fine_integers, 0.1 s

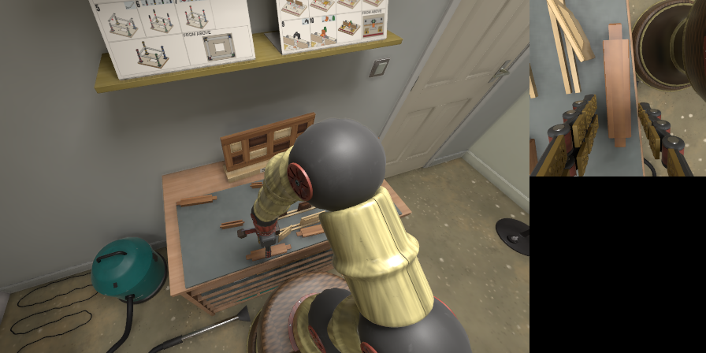R 344 42 86, 0 -1 -100, -99 12 0, 50. Camera 45 165 948, 57 -22 -79, -36 -93 0
34388,4231,8639,20758,-23461,161,5035

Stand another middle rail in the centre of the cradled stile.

34404,4190,8626,20755,-23468,150,5035
